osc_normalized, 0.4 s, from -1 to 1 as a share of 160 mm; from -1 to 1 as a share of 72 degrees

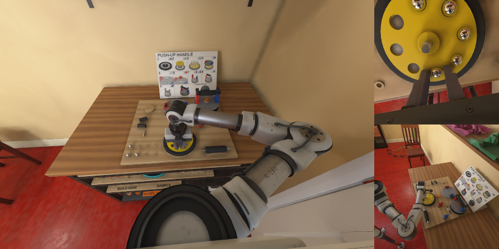R 568 7 52, 0 0 -100, 0 -100 0, 25. Base. Head -4 49. Camera 248 -6 571, 66 -5 -75, -7 -100 0

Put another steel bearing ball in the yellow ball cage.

[-0.001, 0.073, 0.142, 0.000, 0.000, 0.000, 0.45, 0.000, 0.000, 0.000, 0.000, 0.000]
